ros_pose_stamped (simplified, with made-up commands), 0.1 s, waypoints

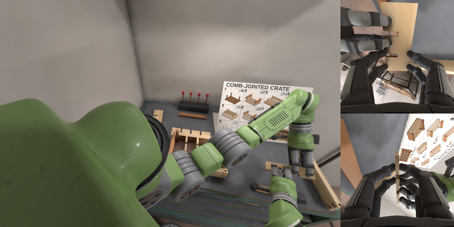R 559 17 111, 87 30 -38, 18 53 83, 2, tips 18 -8 146, 18 10 146, -18 10 146, -18 -9 146. L 612 -13 140, -18 -54 -82, 87 30 -39, 42, tips 18 28 145, 18 -30 145, -18 -30 146, -18 31 146. Base. Head 56 44. Camera 80 68 647, 40 60 -69, 83 -56 0
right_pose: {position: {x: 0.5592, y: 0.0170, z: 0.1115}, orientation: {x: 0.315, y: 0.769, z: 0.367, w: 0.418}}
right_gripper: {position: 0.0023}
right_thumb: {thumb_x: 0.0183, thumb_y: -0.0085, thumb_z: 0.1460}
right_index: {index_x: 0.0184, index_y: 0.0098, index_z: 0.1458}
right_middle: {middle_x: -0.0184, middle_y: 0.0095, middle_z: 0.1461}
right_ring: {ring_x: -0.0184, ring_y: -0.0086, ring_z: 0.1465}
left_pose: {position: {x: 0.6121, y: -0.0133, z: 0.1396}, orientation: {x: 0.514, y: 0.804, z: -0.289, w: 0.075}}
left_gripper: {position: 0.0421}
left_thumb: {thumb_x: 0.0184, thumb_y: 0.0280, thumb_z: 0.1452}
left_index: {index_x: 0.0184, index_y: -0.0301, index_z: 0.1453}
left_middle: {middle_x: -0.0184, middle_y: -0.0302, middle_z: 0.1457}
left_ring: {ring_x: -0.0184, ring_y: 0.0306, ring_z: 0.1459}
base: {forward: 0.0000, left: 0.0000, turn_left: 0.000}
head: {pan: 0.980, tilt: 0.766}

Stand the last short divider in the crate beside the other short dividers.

right_pose: {position: {x: 0.5593, y: 0.0173, z: 0.1115}, orientation: {x: 0.315, y: 0.769, z: 0.368, w: 0.418}}
right_gripper: {position: 0.0000}
right_thumb: {thumb_x: 0.0183, thumb_y: 0.0066, thumb_z: 0.1385}
right_index: {index_x: 0.0184, index_y: -0.0110, index_z: 0.1349}
right_middle: {middle_x: -0.0184, middle_y: -0.0138, middle_z: 0.1343}
right_ring: {ring_x: -0.0184, ring_y: 0.0141, ring_z: 0.1345}
left_pose: {position: {x: 0.6120, y: -0.0144, z: 0.1396}, orientation: {x: 0.512, y: 0.805, z: -0.289, w: 0.078}}
left_gripper: {position: 0.0704}
left_thumb: {thumb_x: 0.0184, thumb_y: 0.0422, thumb_z: 0.1471}
left_index: {index_x: 0.0184, index_y: -0.0441, index_z: 0.1465}
left_middle: {middle_x: -0.0184, middle_y: -0.0428, middle_z: 0.1469}
left_ring: {ring_x: -0.0184, ring_y: 0.0426, ring_z: 0.1472}
base: {forward: 0.0001, left: 0.0000, turn_left: 0.000}
head: {pan: 0.977, tilt: 0.767}
